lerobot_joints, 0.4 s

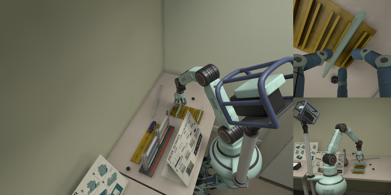R joints 44 25 108 11 40 -42, 319 -329 89, 0 0 -100, 98 -18 0, 38, tips 0 -27 146, 23 14 147, -23 14 147. Torso joints 224. Base. Camera 213 721 1266, 24 -65 -72, -96 -27 -8
{"j1.pos": 44.1, "j2.pos": 25.5, "j3.pos": 107.8, "j4.pos": 11.1, "j5.pos": 40.0, "j6.pos": -42.0, "grip.pos": 27, "thumb_x.pos": 0.0, "thumb_y.pos": -27.0, "thumb_z.pos": 146.4, "index_x.pos": 23.0, "index_y.pos": 13.9, "index_z.pos": 146.7, "middle_x.pos": -22.9, "middle_y.pos": 14.0, "middle_z.pos": 146.6, "t1.pos": 224.4, "forward.pos": 0.0, "left.pos": 0.0, "turn_left.pos": 0.0}

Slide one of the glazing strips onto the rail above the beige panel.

{"j1.pos": 44.0, "j2.pos": 26.5, "j3.pos": 108.3, "j4.pos": 11.4, "j5.pos": 38.4, "j6.pos": -42.3, "grip.pos": 20, "thumb_x.pos": 0.0, "thumb_y.pos": -23.0, "thumb_z.pos": 146.4, "index_x.pos": 19.0, "index_y.pos": 10.9, "index_z.pos": 146.7, "middle_x.pos": -18.9, "middle_y.pos": 11.0, "middle_z.pos": 146.6, "t1.pos": 224.4, "forward.pos": 0.0, "left.pos": 0.0, "turn_left.pos": 0.0}
